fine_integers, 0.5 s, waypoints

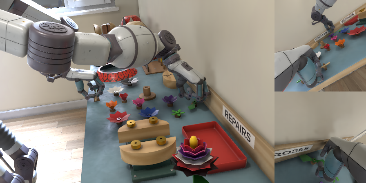R 891 -123 31, 0 0 -100, 72 -69 0, 10, tips 24 37 133, 26 80 135, 8 54 93. L 493 70 11, 31 3 -95, -95 -9 -31, 0, tips 24 -47 133, 28 -66 135, 9 -55 81. Base. Camera 692 -1054 503, -1 92 -40, 99 -3 -10
89090,-12311,3118,28884,12351,-57,960,2418,3690,13289,2607,7964,13544,843,5416,9308,49314,6986,1087,-21412,19422,-3104,0,2410,-4656,13271,2794,-6617,13514,858,-5478,8077,0,0,0

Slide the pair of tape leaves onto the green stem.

89087,-12345,831,28740,12687,-66,865,2471,3706,13242,2552,7913,13553,842,5417,9320,49308,6979,1012,-21397,19446,-2970,36,2429,-4868,13194,2850,-6297,13353,857,-5479,8065,-5,9,1
